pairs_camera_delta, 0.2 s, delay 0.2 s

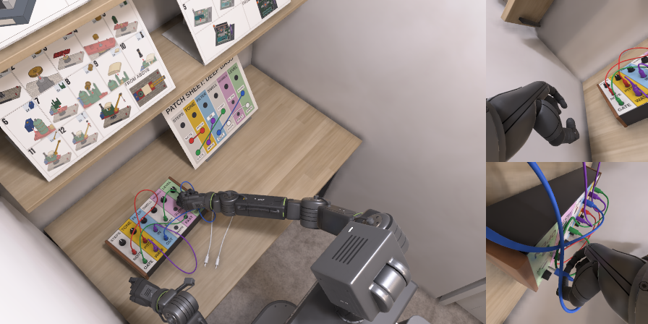R -224 113 1417, -60 -50 63, -79 51 -34, 2, tips 15 28 91, 17 46 92, 6 38 52, -8 37 46, -19 36 43. L -294 370 1135, -36 34 87, 82 55 12, 12, tips 14 -22 90, 14 -57 92, 5 -37 62, -8 -34 55, -18 -33 50. Base. Camera 2187, 6 -51 -86

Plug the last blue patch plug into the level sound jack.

R: position x=+0 y=+4 z=+8 rotation rx=-0.7 ry=-0.2 rz=+0.1 grip=-2 thumb thumb_x=+1 thumb_y=+10 thumb_z=-4 index index_x=+1 index_y=-9 index_z=-5 middle middle_x=+0 middle_y=+0 middle_z=+0 ring ring_x=+0 ring_y=-1 ring_z=+1 little little_x=+0 little_y=+0 little_z=-1 | L: thumb thumb_x=-1 thumb_y=+0 thumb_z=+0 index index_x=+0 index_y=+0 index_z=+0 middle middle_x=+0 middle_y=+0 middle_z=+0 ring ring_x=+0 ring_y=+0 ring_z=+0 little little_x=+0 little_y=+0 little_z=+0 | base forward=+0 left=+0 turn_left=+0.0
